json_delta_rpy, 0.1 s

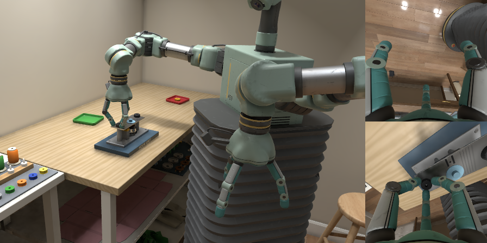R 465 -204 106, 0 0 -100, -98 19 0, 26, tips 0 -20 147, 18 10 147, -19 11 147. L 280 428 175, 0 0 -100, 0 -100 0, 142, tips 0 82 147, 71 -41 147, -71 -41 147. Base. Camera 599 954 555, -29 -89 -35, -96 29 6

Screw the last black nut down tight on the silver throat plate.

{"right": {"position": {"x": 0.5, "y": 0.0, "z": 0.5}, "rotation": {"roll": 0.0, "pitch": -0.1, "yaw": 0.3}, "grip": 0.04, "thumb": {"thumb_x": 0.0, "thumb_y": -6.9, "thumb_z": -0.8}, "index": {"index_x": 4.5, "index_y": 2.5, "index_z": -0.2}, "middle": {"middle_x": -5.9, "middle_y": 2.8, "middle_z": -0.7}}}
